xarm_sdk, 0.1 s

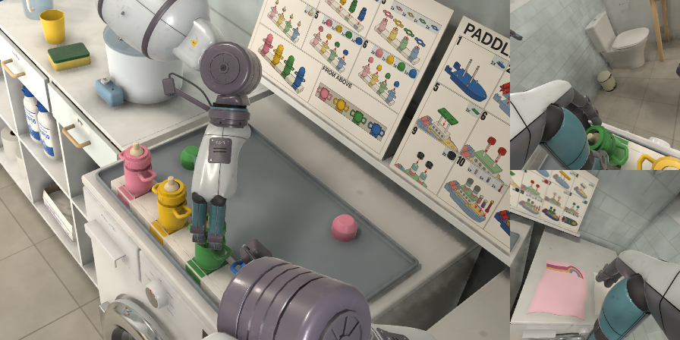R 769 -378 304, 1 0 -100, 100 0 1, 119, tips 21 -14 152, 30 130 154, 6 130 154. L 702 83 128, 1 1 -100, 28 96 2, 41, tips 22 -27 152, 34 -88 154, 9 -89 154. Camera 531 -653 912, 23 71 -66, 96 -26 6
right.set_servo_cartesian([769.0, -377.8, 304.3, 179.7, -0.1, 90.1])
right.set_gripper_position(850)
right.move_thumb(21.3, -13.6, 151.9)
right.move_index(29.9, 129.6, 153.6)
right.move_middle(5.7, 130.3, 154.5)
left.set_servo_cartesian([701.7, 82.5, 128.0, 179.1, 0.2, 163.7])
left.set_gripper_position(294)
left.move_thumb(22.2, -26.9, 152.4)
left.move_index(34.1, -87.8, 154.3)
left.move_middle(9.3, -89.0, 153.8)

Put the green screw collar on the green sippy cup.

right.set_servo_cartesian([769.5, -378.0, 303.5, 179.7, -0.1, 90.0])
right.move_index(30.0, 129.5, 153.6)
right.move_middle(5.7, 130.2, 154.5)
left.set_servo_cartesian([701.9, 82.6, 122.2, 178.8, 0.0, 145.2])
left.set_gripper_position(189)
left.move_thumb(23.9, -43.8, 149.0)
left.move_index(32.8, -78.2, 152.4)
left.move_middle(9.1, -81.5, 151.8)
